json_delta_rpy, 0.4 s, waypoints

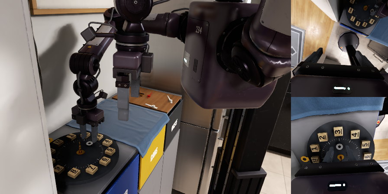R 457 -108 71, 0 0 -100, -84 54 0, 38. L 328 160 342, 0 0 -100, -28 -96 0, 110. Base. Camera 365 605 553, -14 -90 -40, -99 14 5

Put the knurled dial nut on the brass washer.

{"right": {"position": {"x": 0.3, "y": 0.7, "z": -22.2}}, "left": {"position": {"x": 0.1, "y": 0.2, "z": -0.1}}, "base": {"forward": 0.1, "left": 0.1, "turn_left": 0.0}}
